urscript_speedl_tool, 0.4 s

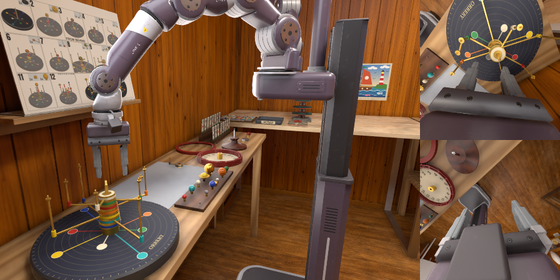R 309 129 1469, 0 100 0, 75 0 67, 94. L -249 240 631, -1 100 -1, -94 -2 -33, 50. Base. Camera 426, 0 24 97, 100 0 0

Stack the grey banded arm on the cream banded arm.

speedl(in_tool([0.000, 0.001, 0.000, 0.00, 0.00, 0.00]), a=5) # right
rq_move(0) # right
speedl(in_tool([-0.191, -0.111, 0.043, 0.01, 0.01, -0.26]), a=5) # left
rq_move(119) # left
set_base([0.000, 0.000, 0.000])
